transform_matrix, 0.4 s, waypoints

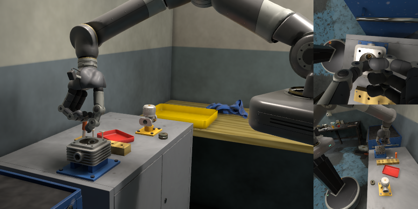R 570 369 139, -31 20 -93, 87 44 -20, 0, tips 0 0 176, 30 14 133, 0 15 133, -30 14 133. Camera -292 917 436, 70 -68 -22, -69 -72 2
matrix: -0.373 0.875 -0.310 0.570 0.875 0.443 0.195 0.369 0.308 -0.198 -0.931 0.139; gripper: 0.000; thumb: 0.000 0.000 0.176; index: 0.030 0.014 0.133; middle: 0.000 0.015 0.133; ring: -0.030 0.014 0.133

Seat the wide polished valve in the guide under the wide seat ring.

matrix: -0.371 0.876 -0.309 0.570 0.877 0.440 0.195 0.369 0.307 -0.199 -0.931 0.138; gripper: 0.144; thumb: 0.000 -0.088 0.178; index: 0.030 0.114 0.164; middle: 0.000 0.090 0.178; ring: -0.030 0.115 0.165
